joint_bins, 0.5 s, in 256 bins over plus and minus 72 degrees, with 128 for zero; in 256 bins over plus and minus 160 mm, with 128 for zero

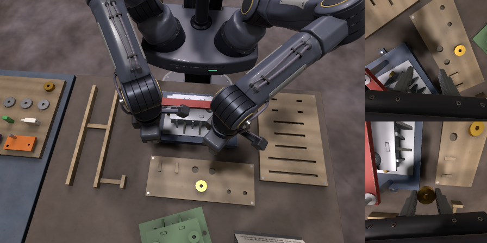R joints -16 37 2 84 -22 67 -72, 513 -106 126, 0 0 -100, 98 18 0, 35. L joints 6 49 46 77 -50 84 101, 530 82 136, -1 0 -100, 82 -57 -1, 51. Torso joints 484. Base. Camera 765 11 801, -40 -5 -91, -10 100 -2

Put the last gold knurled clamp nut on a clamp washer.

131 113 137 143 125 131 97 1 115 155 116 91 122 128 141 117 129 128 128 128
